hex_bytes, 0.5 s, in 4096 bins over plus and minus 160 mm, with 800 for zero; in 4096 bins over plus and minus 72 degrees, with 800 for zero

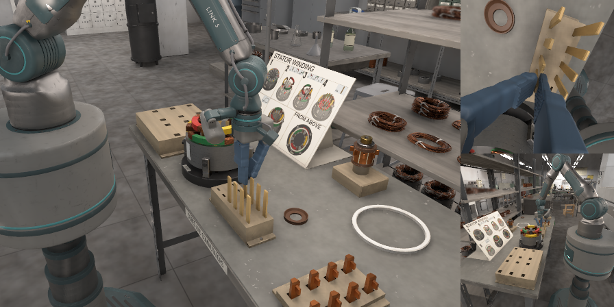R 36 462 763, -1 100 0, -89 -1 -46, 3. Base. Camera 567, 0 46 89, 100 0 0

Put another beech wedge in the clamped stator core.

7D17FA44880080281CFFF800800800
